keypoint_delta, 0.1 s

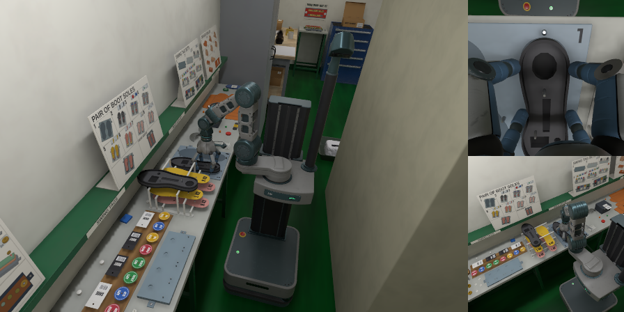R -103 958 1313, 0 100 -2, -83 -1 -56, 100, tips 0 -60 158, 55 0 158, 0 59 158, -55 0 157. Base. Camera 1855, 3 56 83, 100 -5 0

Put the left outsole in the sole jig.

R500500500487500493513500508t500509499i487495498m501492500r511495499 B500500500
